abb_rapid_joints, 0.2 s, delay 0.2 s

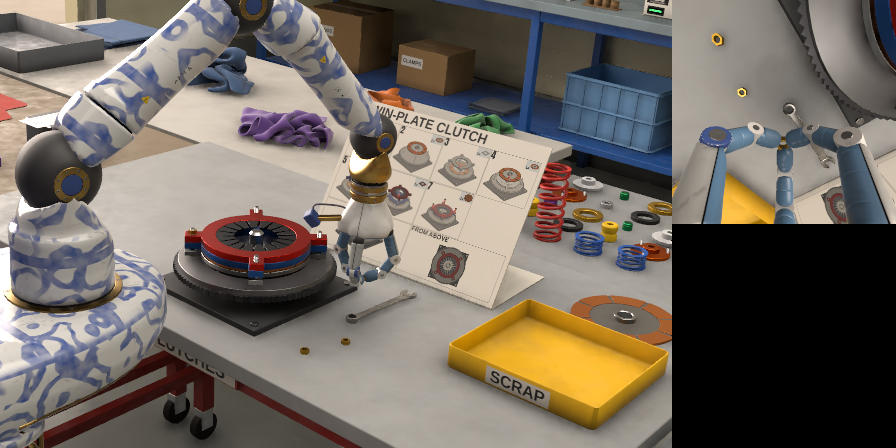R joints 17 44 -1 95 1 41 -42, 533 -148 77, -1 1 -100, 91 40 0, 8, tips 0 -13 131, 10 5 132, -10 7 131. Torso joints 594. Base. Camera -721 -1141 822, 71 60 -37, 66 -75 6
MoveAbsJ [17.0,44.1,-0.8,95.4,1.5,41.2,-42.5], vmax, fine, tool0;
g_MoveTo 7.8;
Set_thumb [0.0,-12.6,131.2];
Set_index [9.9,5.3,132.1];
Set_middle [-9.9,6.8,131.2];
Set_torso [594.1];
Set_base [0.0,0.0,0.0];

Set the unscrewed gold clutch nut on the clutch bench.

MoveAbsJ [17.9,52.7,-8.4,91.5,11.5,37.2,-19.6], vmax, fine, tool0;
g_MoveTo 0.0;
Set_thumb [0.5,-7.4,127.8];
Set_index [0.7,1.9,126.1];
Set_middle [-1.5,1.3,124.9];
Set_base [-0.1,0.0,0.0];
